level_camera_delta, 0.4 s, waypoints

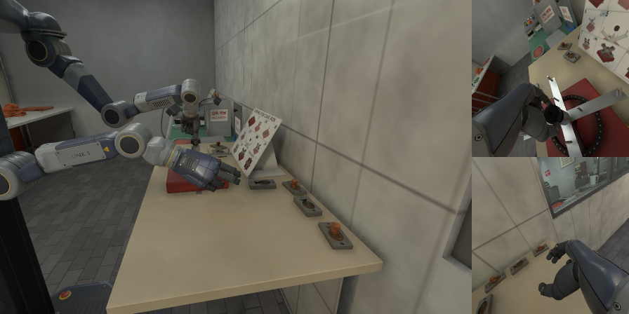R -24 244 572, 55 57 61, 74 0 -67, 51, tips 15 14 124, 24 79 125, 6 79 125, -10 41 66, -21 39 60. L -173 261 980, 1 100 -1, 26 -1 -97, 23, tips 15 -21 124, 15 -72 125, 6 -44 74, -10 -40 65, -21 -39 59. Base. Camera 443, 0 33 95, 100 0 0

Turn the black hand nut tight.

R499499500500500500499t500500500i500500500m500500500r500500500l500500500 L499500500500505500482t501482497i502517497m500500495r500500495l501500496 B500500500
